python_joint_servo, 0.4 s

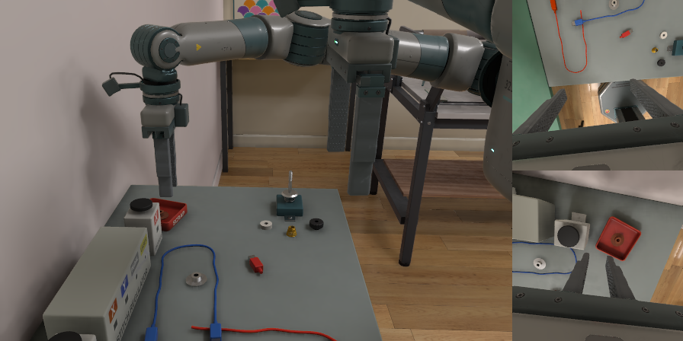R joints 100 3 -99 45 -77 91 -136, 771 -28 101, 0 0 -100, -4 -100 0, 34. L joints 118 46 -89 113 -63 101 -109, 494 224 253, 0 0 -100, 0 -100 0, 128. Torso joints 565. Camera 631 774 483, -3 -91 -40, -100 3 1
right.servo_j([1.744, 0.050, -1.727, 0.789, -1.347, 1.588, -2.371])
right.gripper.move(0.034)
left.servo_j([2.060, 0.795, -1.545, 1.980, -1.102, 1.769, -1.904])
left.gripper.move(0.128)
torso.move(0.565)

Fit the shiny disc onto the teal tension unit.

right.servo_j([1.741, -0.098, -1.701, 0.810, -1.344, 1.582, -2.326])
right.gripper.move(0.036)
